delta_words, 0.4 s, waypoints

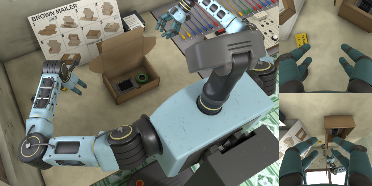R 142 900 873, -59 73 -36, 48 -4 -87, 34, tips 18 -25 131, 19 25 131, -19 25 131, -19 -26 131. L -253 977 617, 11 95 30, 84 7 -53, 68, tips 19 42 131, 19 -42 131, -19 -42 131, -19 42 131. Base. Camera 1098, 3 86 51, 100 -3 0

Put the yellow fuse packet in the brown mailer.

R right 0 tipaway 0t500500500i500500500m500500500r500500500 L left 76 down 5 away 72 tipaway 5 ccw 10 tipright 5 open 1t500500500i500500500m500500500r500500500
